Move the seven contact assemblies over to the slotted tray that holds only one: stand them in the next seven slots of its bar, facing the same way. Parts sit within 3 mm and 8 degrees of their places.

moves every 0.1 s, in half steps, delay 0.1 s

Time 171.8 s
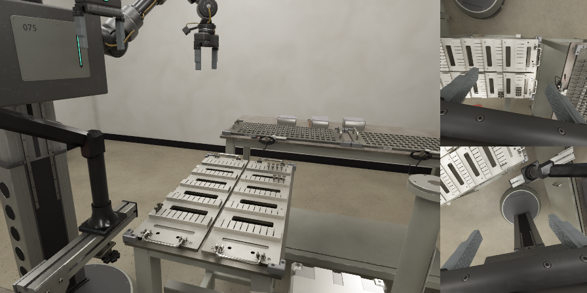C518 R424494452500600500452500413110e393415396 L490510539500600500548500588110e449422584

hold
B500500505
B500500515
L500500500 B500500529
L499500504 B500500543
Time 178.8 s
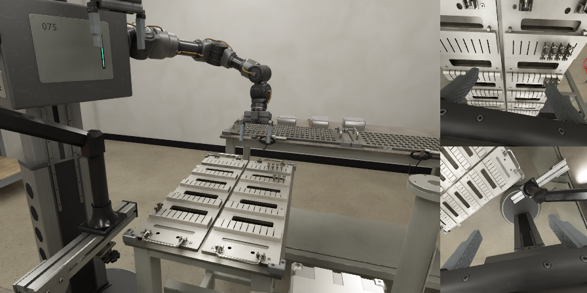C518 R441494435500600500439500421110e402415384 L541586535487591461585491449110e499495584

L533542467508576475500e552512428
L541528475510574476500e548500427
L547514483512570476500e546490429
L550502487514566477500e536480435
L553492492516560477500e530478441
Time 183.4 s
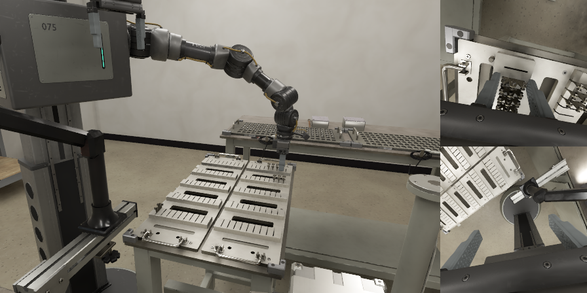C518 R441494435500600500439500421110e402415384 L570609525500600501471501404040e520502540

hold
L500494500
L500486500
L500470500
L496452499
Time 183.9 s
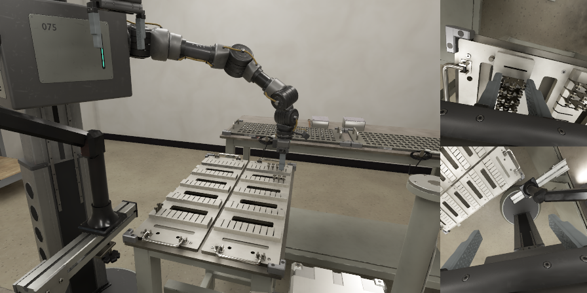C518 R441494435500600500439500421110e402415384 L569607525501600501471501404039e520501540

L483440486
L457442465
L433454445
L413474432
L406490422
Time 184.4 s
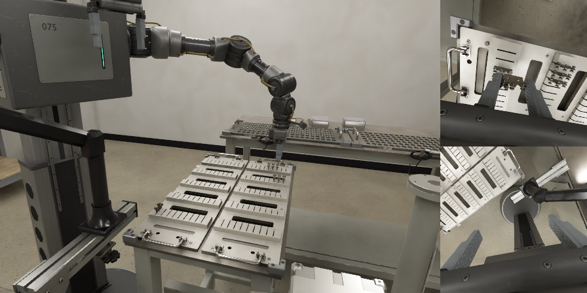C518 R441494435500600500439500421110e402415384 L563596519501600501471501404039e519492548

L402498419
L400500419
L400500421
L400500421
L402500421e512508449
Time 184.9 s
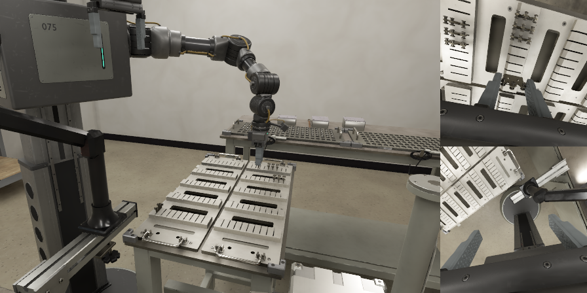C518 R441494435500600500439500421110e402415384 L539594500501600501471501404039e520492547

L402500419e514504440
L404500421e513510427
L402500421e512512423
L402500421e509514412
L402500421e505512400
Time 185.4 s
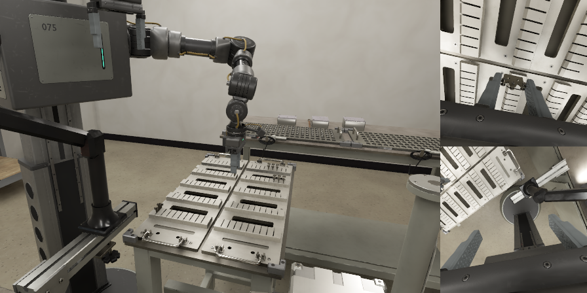C518 R441494435500600500439500421110e402415384 L515594481501600501471501404039e523495532

L402500421
L400500419
L402500419
L402500421
L402498421e469502371
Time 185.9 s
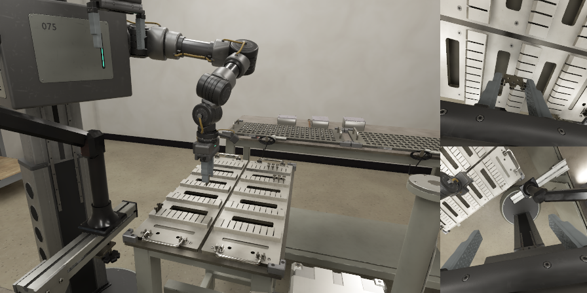C518 R441494435500600500439500421110e403415384 L492594462501600501471501404039e522499506

L403500423e460490367
L412500428e455492380
L419506435e452510400
L431514444e455520421
L450526461e464528446
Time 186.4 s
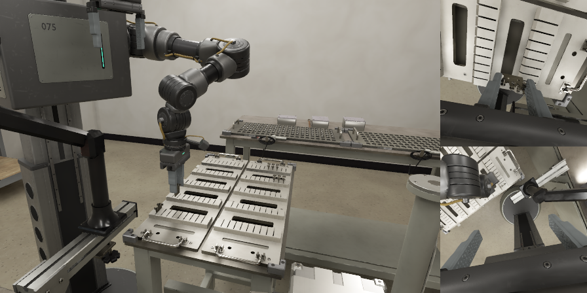C518 R441494435500600500439500421110e402415384 L469595444501600501471501404039e512499476

L472534479e476530472
L490536491e488528491
L497526497
L500516500
hold
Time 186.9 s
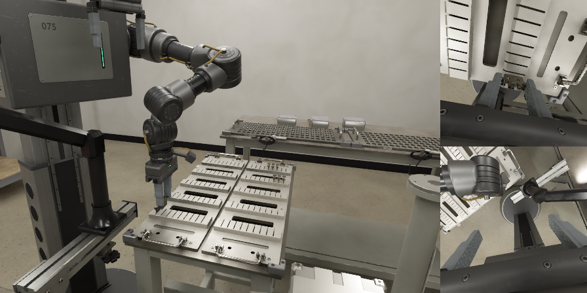C518 R441494435500600500439500421110e403415384 L462602438501600501471501404039e506506469

hold
hold
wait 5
L500502500
L500506502
L498510501
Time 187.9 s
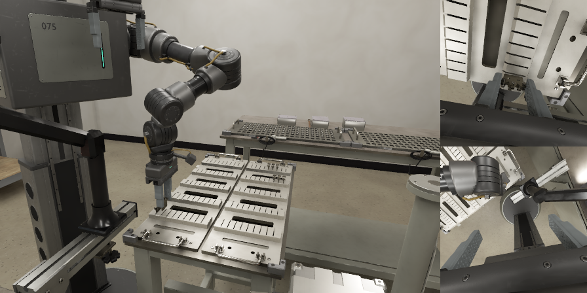C518 R441494435500600500439500421110e403415384 L462603438501600501471501404039e506506469

L498510500
L498510500
L502506499
hold
L504500499
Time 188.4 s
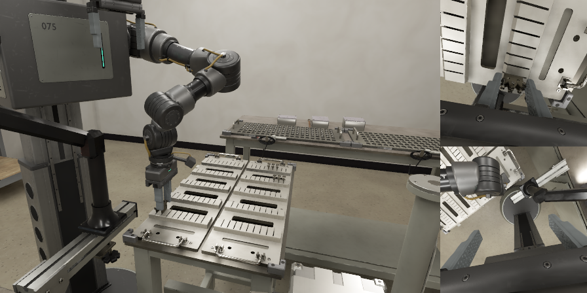C518 R441494435500600500439500421110e403415384 L462605438501600501471501404039e506508469

hold
L500500500
hold
L496502501
hold
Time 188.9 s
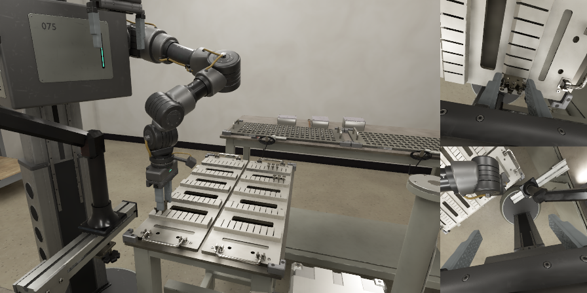C518 R441494435500600500439500421110e403415384 L462605438501600501471501404039e506508469

L498504501
L500506500
L500510500
L500512500
L500514500
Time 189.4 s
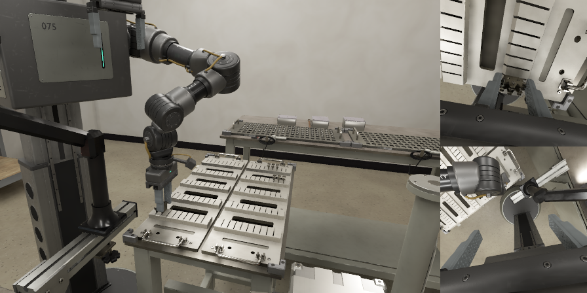C518 R441494435500600500439500421110e403415384 L462606438501600501471501404039e505509469

L500512500
hold
hold
L500500500500500500515
hold
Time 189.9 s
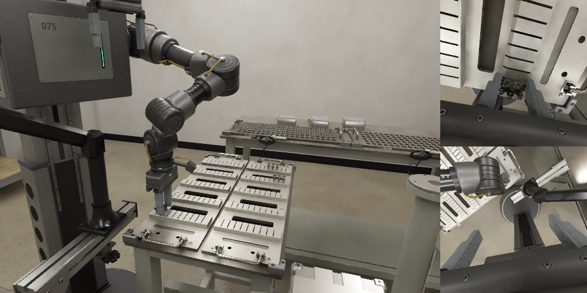C518 R441494435500600500439500421110e403415384 L462609438501600501471501404039e505511470

hold
hold
hold
L500488500
L500470500
L515456514
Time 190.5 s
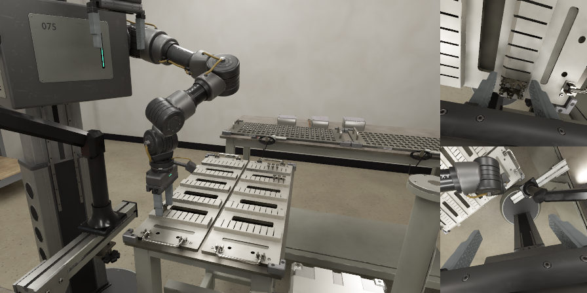C518 R441494435500600500439500421110e403415384 L462608438500600501471501404054e505511470

L537452534
L565462555
L582478571e554466593
L592492580e552474609
L595498582e546478618
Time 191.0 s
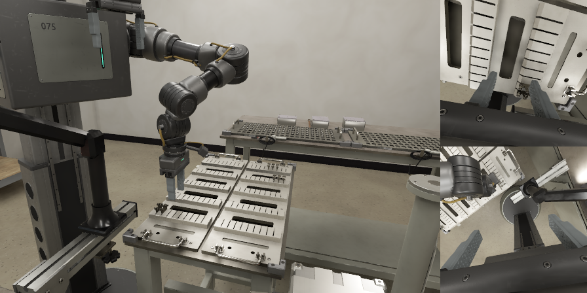C518 R441494435500600500439500421110e403415384 L473599447501600501471501404054e514502481

L595498582
L595500582
L595500582
L595500582
L594500582e505478608
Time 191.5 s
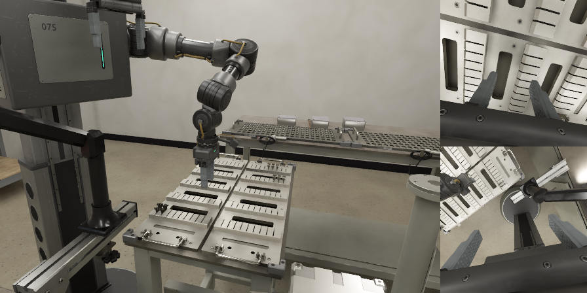C518 R441494435500600500439500421110e402415384 L496599467500600501471501404054e523498511

L594500582
L595500582
L594500580
L595500582
L595500582
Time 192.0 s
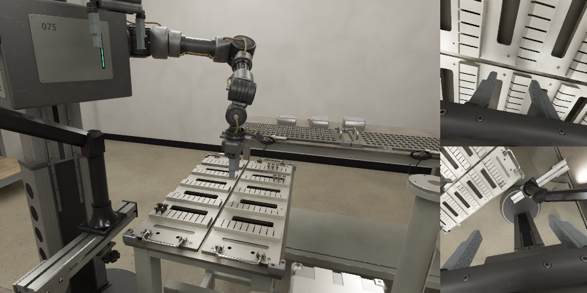C518 R441494435500600500439500421110e402415384 L519599487500600501471501404054e522494536

L595500582e487488556
L595498582e487488546
L596498580e490490533
L594500580e493496521
L591502577
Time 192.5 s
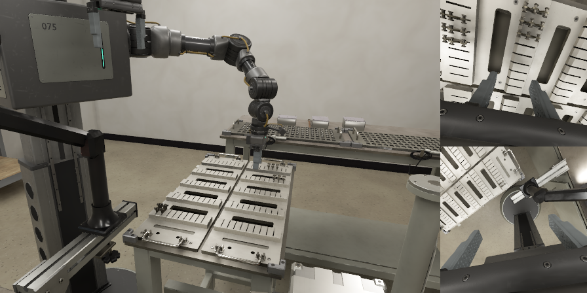C518 R441494435500600500439500421110e403415384 L543599507500600501471501404054e519491549

L586502572
L571504562e498518500
L558508551
L539512534
L526512521
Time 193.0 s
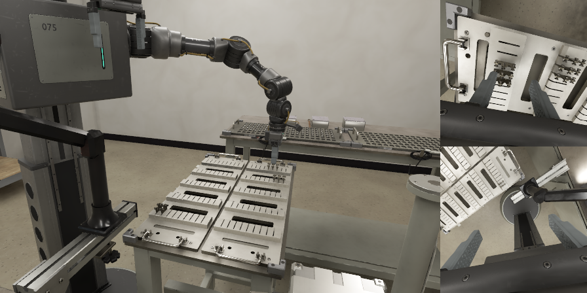C518 R441494435500600500439500421110e402415384 L562600524500600501471501404054e519494550

L512510509
hold
hold
L500498500
L500498500498500500500
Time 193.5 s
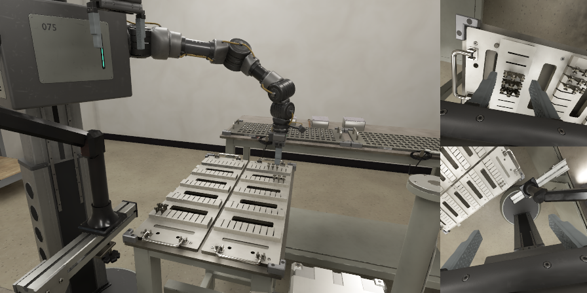C518 R441494435500600500439500421110e402415384 L565602526500600501471501404054e519496547

hold
hold
L498512500
L499524498
L499530498
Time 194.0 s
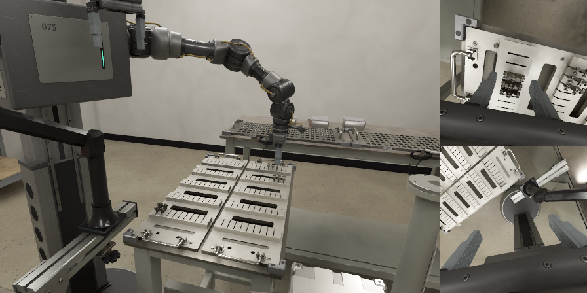C518 R441494435500600500439500421110e402415384 L565603526500600500471500404054e519497548

L500528500
L500520500
L500514502
hold
hold
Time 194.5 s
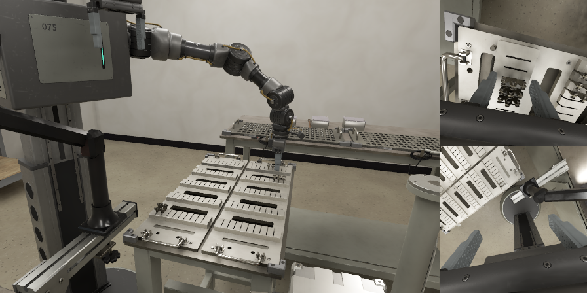C518 R441494435500600500439500421110e402415384 L565608526500600500471500404054e519501545

hold
L500500498500500500460
L500500498500500500460
L498500500500500500460
L498500500500500500460
L500498500500500500490
L500498500500500500490
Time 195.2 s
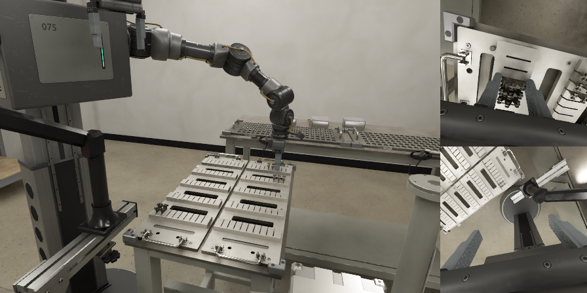C518 R441494435500600500439500421110e402415384 L565609526500600500471500404039e519501545

L500494500500500500490
L498486500
L498470500
L498454500
L484444488
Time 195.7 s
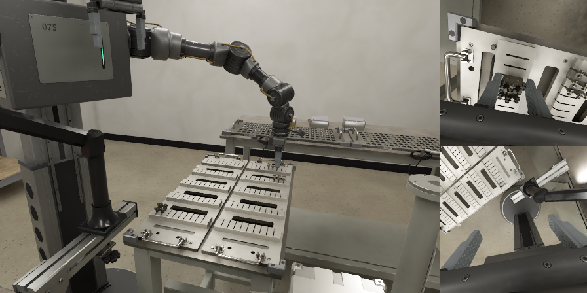C518 R441494435500600500439500421110e402415384 L565605526500600500471500404039e519499546

L463442466
L439454444
L423474428
L412490421e503490497
L409496417e506494485
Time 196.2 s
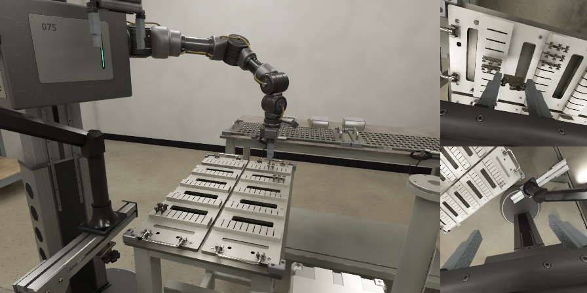C518 R441494435500600500439500421110e402415384 L553595515501600500471501404039e518492553

L407500416e511498470
L409500417
L408500419
L409500417
L409500417
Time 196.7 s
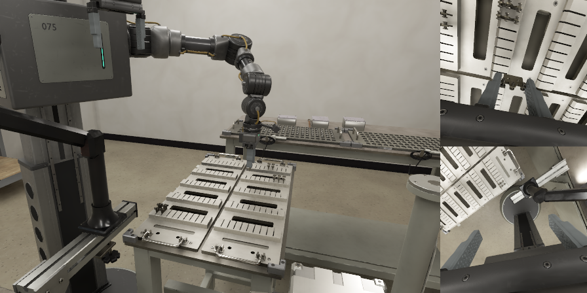C518 R441494435500600500439500421110e403415384 L531594495501600500471501404039e520491546

L408500419
L409500417
L407500416e510510406
L409498417e505510394
L408498419e498510387
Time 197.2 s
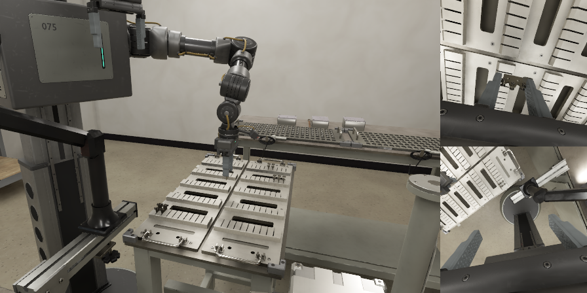C518 R441494435500600500439500421110e403415384 L509595475501600500471500404039e523495528

L408500419
L410500419
L410500419
L408500419
L412500419
